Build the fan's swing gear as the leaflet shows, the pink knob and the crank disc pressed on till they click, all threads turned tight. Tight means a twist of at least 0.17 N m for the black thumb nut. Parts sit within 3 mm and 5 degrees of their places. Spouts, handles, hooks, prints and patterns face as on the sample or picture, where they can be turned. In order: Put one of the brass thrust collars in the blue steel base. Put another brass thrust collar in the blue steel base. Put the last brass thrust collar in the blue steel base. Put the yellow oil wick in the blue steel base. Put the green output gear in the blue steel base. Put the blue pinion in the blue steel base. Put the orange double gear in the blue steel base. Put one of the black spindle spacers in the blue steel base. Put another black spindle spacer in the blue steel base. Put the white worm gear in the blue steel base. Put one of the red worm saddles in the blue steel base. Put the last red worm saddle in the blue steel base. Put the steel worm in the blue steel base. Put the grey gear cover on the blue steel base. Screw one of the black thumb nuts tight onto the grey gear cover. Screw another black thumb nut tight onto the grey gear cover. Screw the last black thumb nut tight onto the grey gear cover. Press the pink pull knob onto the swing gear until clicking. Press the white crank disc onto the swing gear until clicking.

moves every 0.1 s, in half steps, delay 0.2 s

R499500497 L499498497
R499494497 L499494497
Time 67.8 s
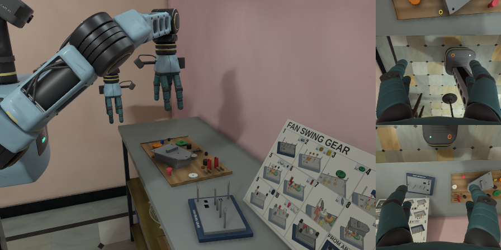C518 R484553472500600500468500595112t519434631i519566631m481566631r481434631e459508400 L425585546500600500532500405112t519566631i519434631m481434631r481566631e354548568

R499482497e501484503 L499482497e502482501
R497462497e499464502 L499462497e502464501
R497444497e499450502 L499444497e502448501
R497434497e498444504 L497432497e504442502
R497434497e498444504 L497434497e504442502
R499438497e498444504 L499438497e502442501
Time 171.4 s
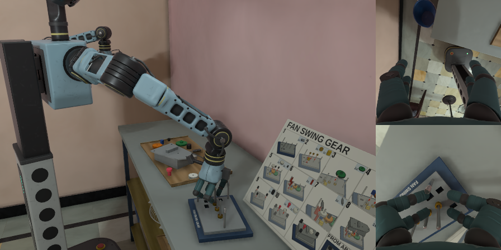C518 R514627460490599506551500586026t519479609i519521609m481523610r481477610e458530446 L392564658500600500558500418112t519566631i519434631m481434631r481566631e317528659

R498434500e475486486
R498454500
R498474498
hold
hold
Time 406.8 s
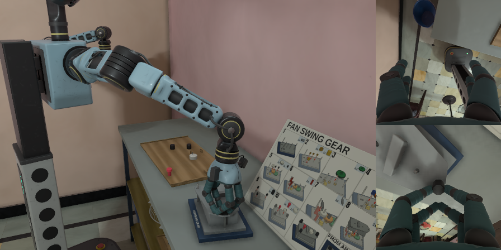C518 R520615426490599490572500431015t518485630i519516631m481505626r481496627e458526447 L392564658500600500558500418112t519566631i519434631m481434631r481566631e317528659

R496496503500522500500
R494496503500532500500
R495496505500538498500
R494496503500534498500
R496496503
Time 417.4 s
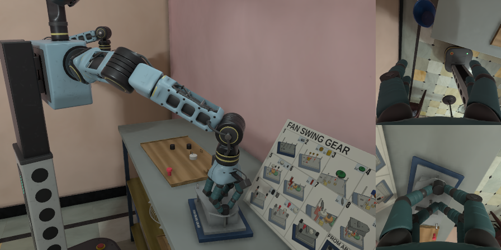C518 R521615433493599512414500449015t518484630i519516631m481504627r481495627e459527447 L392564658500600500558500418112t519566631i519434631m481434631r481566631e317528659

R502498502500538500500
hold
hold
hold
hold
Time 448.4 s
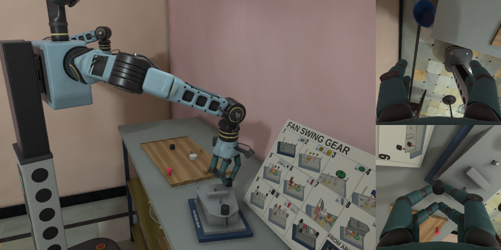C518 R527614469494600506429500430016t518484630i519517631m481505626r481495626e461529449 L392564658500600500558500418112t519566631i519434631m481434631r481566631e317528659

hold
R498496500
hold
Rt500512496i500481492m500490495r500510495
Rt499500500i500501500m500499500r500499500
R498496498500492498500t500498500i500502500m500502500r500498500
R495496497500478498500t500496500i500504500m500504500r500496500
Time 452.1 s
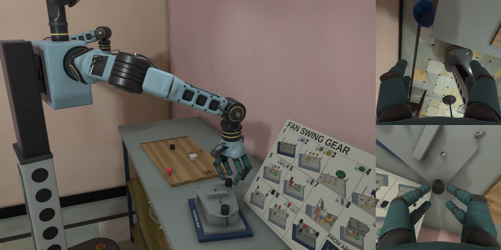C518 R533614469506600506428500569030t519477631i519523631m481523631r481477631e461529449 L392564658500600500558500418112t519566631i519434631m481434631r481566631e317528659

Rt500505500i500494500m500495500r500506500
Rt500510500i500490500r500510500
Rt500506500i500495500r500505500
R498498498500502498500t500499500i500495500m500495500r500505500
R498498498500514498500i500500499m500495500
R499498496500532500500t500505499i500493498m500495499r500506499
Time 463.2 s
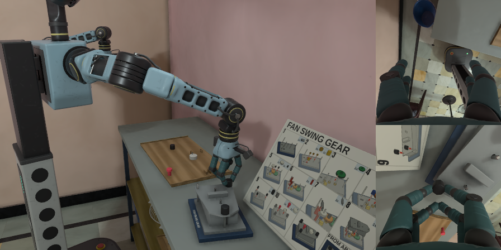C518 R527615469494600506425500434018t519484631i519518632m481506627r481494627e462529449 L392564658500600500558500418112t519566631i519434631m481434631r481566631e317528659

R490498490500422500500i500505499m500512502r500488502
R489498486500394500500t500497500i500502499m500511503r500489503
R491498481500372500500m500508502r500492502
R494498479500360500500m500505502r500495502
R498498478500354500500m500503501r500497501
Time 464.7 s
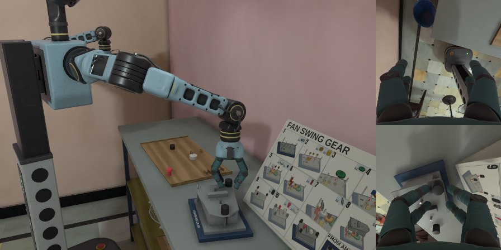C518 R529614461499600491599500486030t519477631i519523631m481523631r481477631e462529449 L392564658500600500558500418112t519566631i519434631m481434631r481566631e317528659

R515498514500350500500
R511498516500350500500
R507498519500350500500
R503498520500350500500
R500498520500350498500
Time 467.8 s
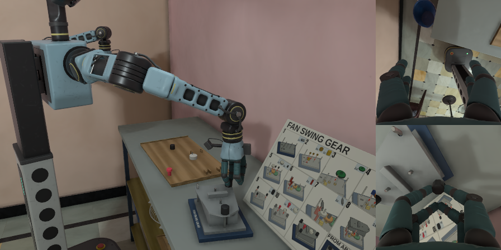C518 R534615464508600497541500591016t518484630i519516631m481505627r481495627e462528449 L392564658500600500558500418112t519566631i519434631m481434631r481566631e317528659

R473496497500660500500
R474496501500656500500
R476496504500636500500
R483496507500608500500
R489496506500570500500
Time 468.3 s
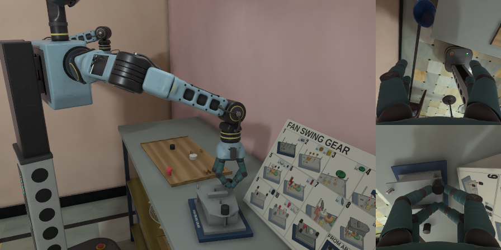C518 R530615461500600491600500495016t518484630i519516631m481505627r481495627e462529449 L392564658500600500558500418112t519566631i519434631m481434631r481566631e317528659

hold
hold
hold
hold
hold
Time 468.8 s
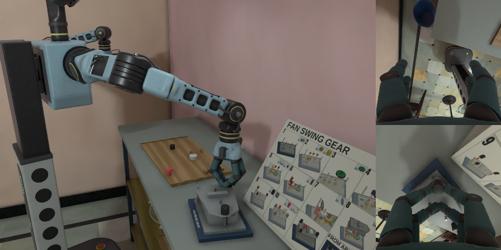C518 R527615462495600492585500448016t518484630i519516631m481505627r481495627e462529449 L392564658500600500558500418112t519566631i519434631m481434631r481566631e317528659

R495496505502526500500t501532482i499456466m500468474r500532474
R493498507502552498500t501537475i499451455m500463464r500537464
R492498510500570498500i499450454m500462463r500538464
R492498512500572500500
R495496509500552500500i499451454
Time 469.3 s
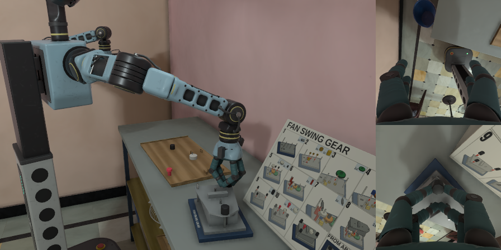C518 R527615462495600493582500443015t518484630i519515631m481505627r481495626e462529449 L392564658500600500558500418112t519566631i519434631m481434631r481566631e317528659

R497496507502530500500
hold
hold
hold
hold
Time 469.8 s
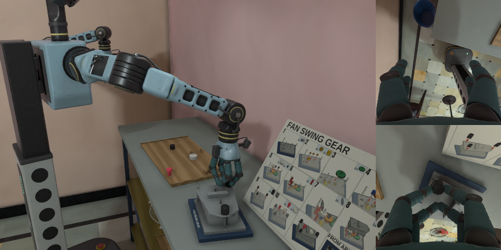C518 R526615463493600495556500417014t517485630i519515630m481504627r481496626e462529449 L392564658500600500558500418112t519566631i519434631m481434631r481566631e317528659

R499496504500518500500
R499496506500534500500i499451453r500537463
R497496509500546500500
R497496509502546498500
R499496508502534498500i499451453
Ri499451453
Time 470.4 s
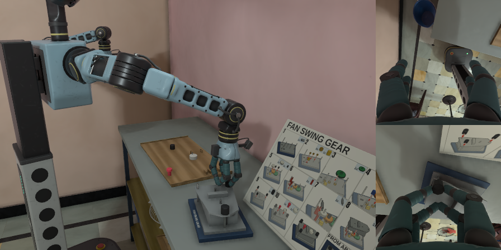C518 R525615463492600495544500410014t517485630i519515630m481504627r481496626e462529450 L391564658500600500558500418112t519566631i519434631m481434631r481566631e317528659

Ri499451453
Rt503536476i499451453
Ri498451453
Ri498451453
Rt500520491i499468482m500477485r500523485
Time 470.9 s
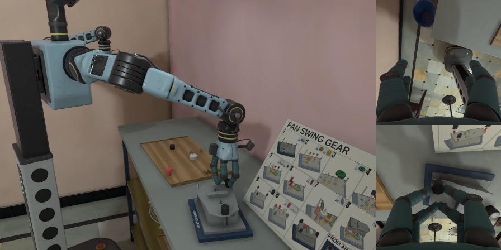C518 R525615464492600497531500405014t517485630i519515630m481504627r481496626e462529449 L391564658500600500558500418112t519566631i519434631m481434631r481566631e317528659

Rt499500500i500501500m500501500r500501500
Rt499498500i500502500m500502500r500498500
Rt500496500i500504500m500504500r500496500
Rt501494500i500505500m500510501r500490501
Rt501493501i500505500m500512503r500488503
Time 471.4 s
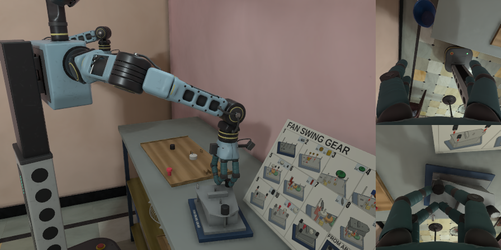C518 R525615465492600497530500405020t517482630i519519631m481507628r481493627e462529449 L391564658500600500558500418112t519566631i519434631m481434631r481566631e317528659

Rt501497501m500512503r500488503
Ri500501500m500508502r500491502
Rm500505501
Rm500503501r500497501
Rr500498501
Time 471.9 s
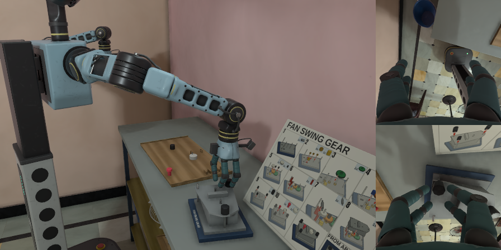C518 R526615465492600497530500405031t518477631i519524631m481521630r481479630e462529449 L391564658500600500558500418112t519566631i519434631m481434631r481566631e317528659

hold
Rm500501500
hold
R498496498
R498482498
R496464501
R495438505500498500500
R491424516500488500500
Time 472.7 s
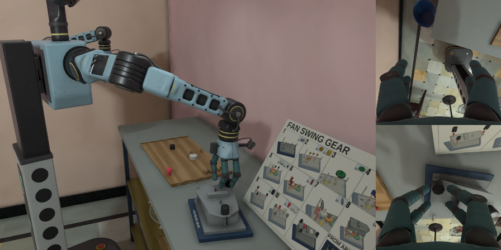C518 R526614464492600497530500405030t518477631i519523631m481523631r481477631e462528449 L392564658500600500558500418112t519566631i519434631m481434631r481566631e317528659

R478440547500462500500
R462470582500434500500
R450496610500414502500
R446510623500404502500
R447514629500402502500
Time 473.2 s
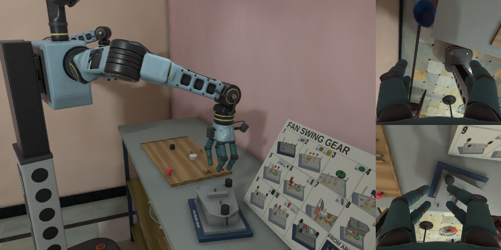C518 R522603472493600495550499414030t518477631i519523631m481523631r481477631e460521449 L391564658500600500558500418112t519566631i519434631m481434631r481566631e317528659

R448516631500400500500
R450516633502400500500
R450516633502400500500
R451516637502402500500
R453516638502402500500e531612549
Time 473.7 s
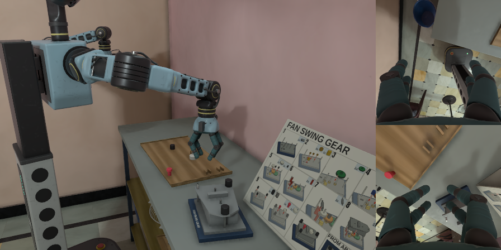C518 R512607498497600491594499465030t518477631i519523631m481524631r481477631e462528450 L391564658500600500558500418112t519566631i519434631m481434631r481566631e317528659

R452518640500402500500e534610565
R452518642500400500500
R450520645500400500500
R451520647500400500500
R449522647502400500500
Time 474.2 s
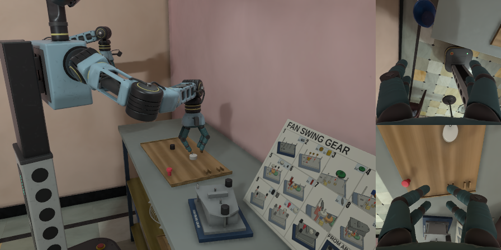C518 R503610526503600491595500533030t518477631i519523631m481524631r481477631e468550460 L392564658500600500558500418112t519566631i519434631m481434631r481566631e317528659

R447524647502402500500
R447526649502402500500
R445528648500402500500
R446534643500404500500
R448538633502412500500
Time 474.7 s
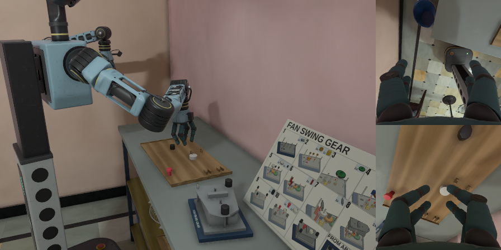C518 R494615553507600494558500581030t518477631i519523631m481524631r481477631e474565481 L391564658500600500558500418112t519566631i519434631m481434631r481566631e317528659

R457540605502430500500
R470536572502452500500
R483526540502474500500
hold
hold
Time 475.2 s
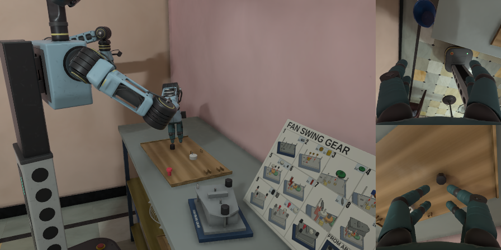C518 R485623579509600499504501600030t518477631i519523631m481524631r481477631e474570502 L391564659500600500558500418112t519566631i519434631m481434631r481566631e317528659

hold
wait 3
R499500496
R501500494
hold
hold
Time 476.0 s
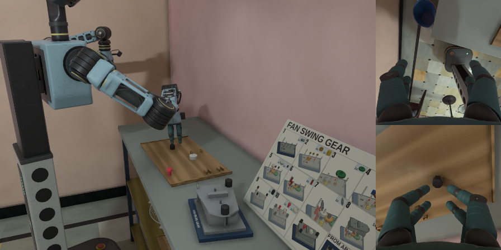C518 R484624580509600500501500600030t518477631i519523631m481524631r481477631e474571504 L391564658500600500558500418112t519566631i519434631m481434631r481566631e317528659

hold
hold
R498510498
R497520496
R497528496
R498530498
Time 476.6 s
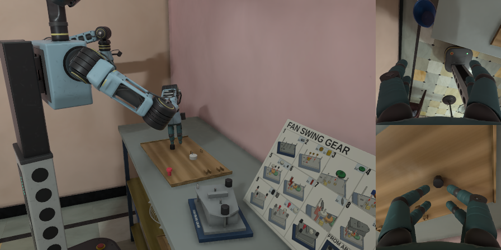C518 R484625580509600500501500600030t518477631i519523631m481524631r481477631e474571503 L391564658500600500558500418112t519566631i519434631m481434631r481566631e317528659

R500524498
R500518498
hold
hold
hold
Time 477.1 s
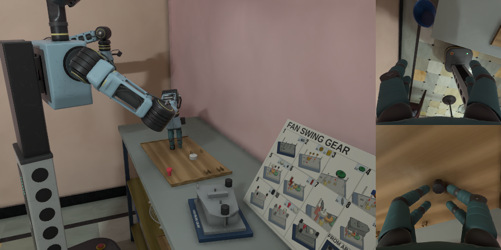C518 R484630580509600500501500600030t518477631i519523631m481524631r481477631e473573503 L391564658500600500558500418112t519566631i519434631m481434631r481566631e317528659

hold
Rt500505500i500495500m500495500r500505500
hold
Rt500505500i500495500m500495500r500505500
Rt500505500i500495500m500495500r500505500
Rt500505500i500495500m500495500r500505500
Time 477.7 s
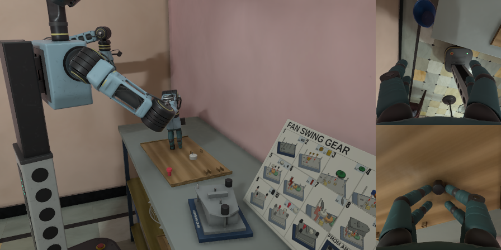C518 R484630580509600500501500600022t518481631i519520631m481520631r481480631e472573503 L391564658500600500558500418112t519566631i519434631m481434631r481566631e317528659

Rt500502499i500498499m500499499r500501499
Rt500507497i500489496m500491497r500509497
Rt500512494i500480491m500483492r500517492
Rt500516493i500474488m500479490r500521490
Rm500485493
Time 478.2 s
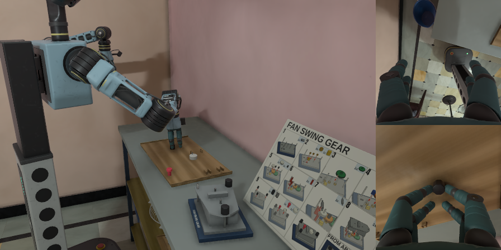C518 R484630580509600500501500600018t518484631i519518631m481512629r481488629e472573503 L391564658500600500558500418112t519566631i519434631m481434631r481566631e317528659

Ri500474488m500488494r500512494
hold
R500492498
R499480496
R503464481500494502500
R509450456500486502500
R517442424500474500500
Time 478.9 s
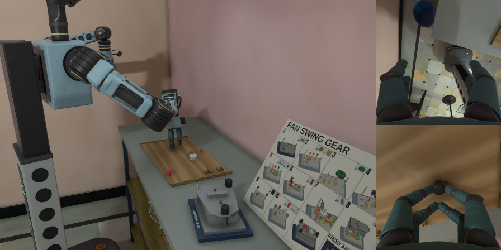C518 R484629579509600500501500600016t518485630i519517631m481506627r481494627e473573503 L391564658500600500558500418112t519566631i519434631m481434631r481566631e317528659

R524444394500466500500
R529452375500458500500e511440376
R529460363500454500500
R530466359498452500500
R528470357498452500500
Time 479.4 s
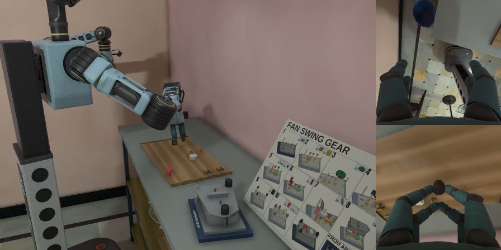C518 R488618563509600502481499598016t518485630i519517631m481506627r481495627e475566488 L391564658500600500558500418112t519566631i519434631m481434631r481566631e317528659

R530472357498452500500
R529476355498450500500
R529478355498450500500
R527480355498450500500
R527482355498452500500
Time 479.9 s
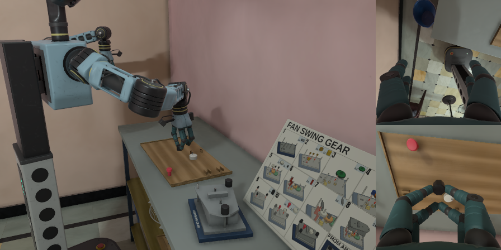C518 R494613535508600505450500586016t518485630i519517631m481506627r481495627e470548461 L391564658500600500558500418112t519566631i519434631m481434631r481566631e317528659

R527484355498452500500
R527484355500452500500
R527486353500450500500
R527488353500450500500
R525490352500450500500
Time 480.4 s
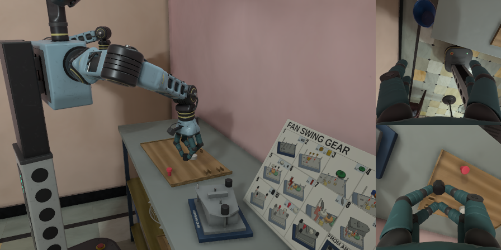C518 R500610506506600507424500565016t518485630i519517631m481506627r481495627e458524447 L391564658500600500558500418112t519566631i519434631m481434631r481566631e317528659

R525490353498452500500
R524492358498452498500
R521496375498458498500
R515500402500466498500
R509502434500478500500
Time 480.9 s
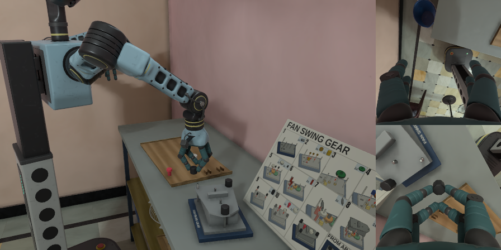C518 R505608477503600509407500536016t518485630i519517631m481506627r481495627e448511444 L391564658500600500558500418112t519566631i519434631m481434631r481566631e317528659

R504502465
R502500486498494500500
hold
hold
hold
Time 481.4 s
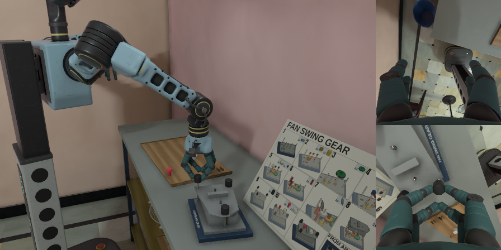C518 R507609466502600509403500524016t518485630i519517631m481506627r481495627e446511443 L392564658500600500558500418112t519566631i519434631m481434631r481566631e317528659

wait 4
R496498501
R494498501
hold
hold
hold
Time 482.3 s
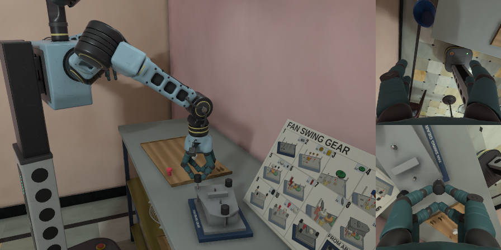C518 R507609467502600508403500524016t518485630i519517631m481506627r481495627e446511443 L392564658500600500558500418112t519566631i519434631m481434631r481566631e317528659

hold
R500504498
R500508498
R500510498
R498508498
R498506500
R498506500
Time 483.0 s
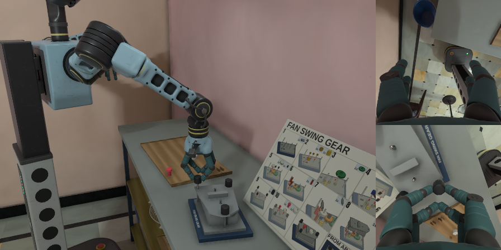C518 R507610466502600508403500524016t518485630i519517631m481506627r481495627e446511443 L392564658500600500558500418112t519566631i519434631m481434631r481566631e317528659

R498506500
R498508498
R498510498t501514495i500473487
R498512498
R498512500
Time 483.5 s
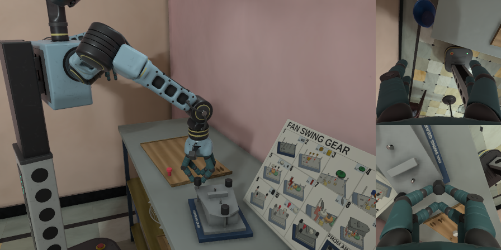C518 R507611466502600508403500524016t518485630i519517631m481506627r481495627e447512443 L392564658500600500558500418112t519566631i519434631m481434631r481566631e317528659

R498510500
R498508498
hold
hold
hold
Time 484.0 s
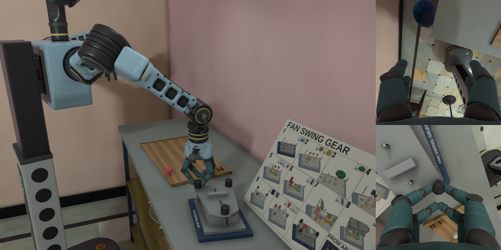C518 R507614467502600508403500524016t519484631i519517631m481506627r481495627e448513443 L391564658500600500558500418112t519566631i519434631m481434631r481566631e317528659

hold
R500500498500514500500t499520491i500467481m500481489r500519489
R502500498500532500500t499522490i500466479m500480487r500521487
R507500495500564498500m500479487
R511498492500592498500
R512498490500618500500
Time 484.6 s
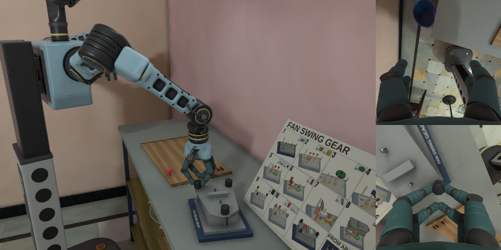C518 R507614466502600508405500530016t518484631i519516631m481505627r481495627e448513443 L391564658500600500558500418112t519566631i519434631m481434631r481566631e317528659

R512498486502634500500
R509498482502644500500
R506498479500648498500e505494503
R502498477500648500500e505494503
R498498478500648500500
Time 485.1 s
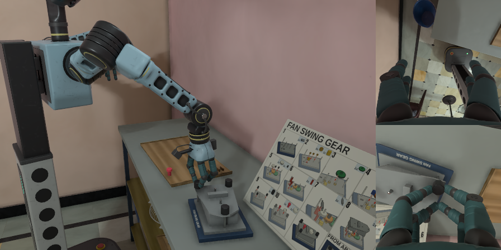C518 R510614464508600504462500592016t518484631i519516630m481505627r481495627e448511444 L392564658500600500558500418112t519566631i519434631m481434631r481566631e317528659

R492498479500650500500
R488498480500650500500
R485498482500650500500
R481498487500650498500
R480498489500650498500
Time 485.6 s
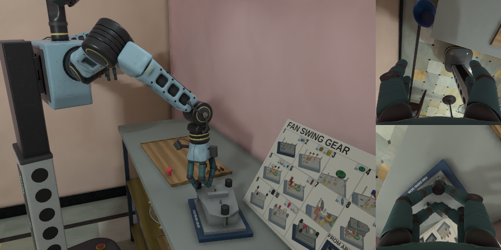C518 R510614460507600496550500586016t518484631i519516630m481505627r481495627e450510445 L392564658500600500558500418112t519566631i519434631m481434631r481566631e317528659

R479498494500650500500
R477498498500650500500
R478498504500648500500
R479498508500648500500
R480498512500650500500
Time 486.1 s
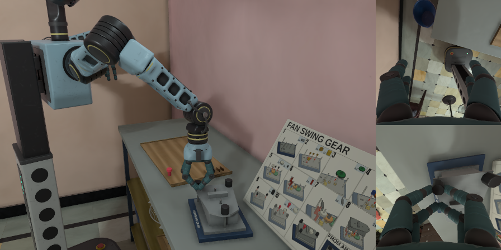C518 R505614457499600491600500491016t518484631i519516630m481505627r481495627e451508446 L391564658500600500558500418112t519566631i519434631m481434631r481566631e317528659

R482498515500650500500
R485498519500650500500
R489498520500650498500
R494498521500650498500
R500498522500648500500
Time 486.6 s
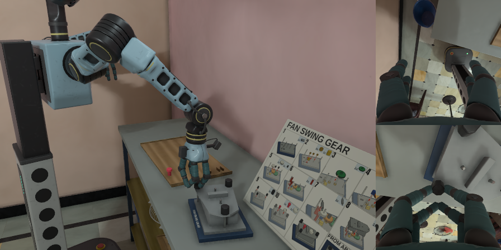C518 R501614460492600496544500410016t518484631i519516630m481505627r481495627e452507447 L391564658500600500558500418112t519566631i519434631m481434631r481566631e317528659

R504498522500644500500
R505498517500626500500
R506498513500600500500
R503498508500564500500
hold
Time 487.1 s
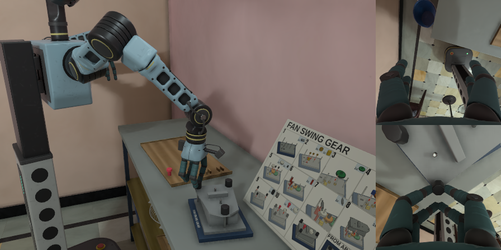C518 R502614464492600504451500413016t518484631i519516630m481505627r481495627e453506449 L391564658500600500558500418112t519566631i519434631m481434631r481566631e317528659

R500498502
hold
hold
hold
R498498500500500498500t501512496i500481492m500489494r500511494
Rt500501500i500501500m500499500r500499500
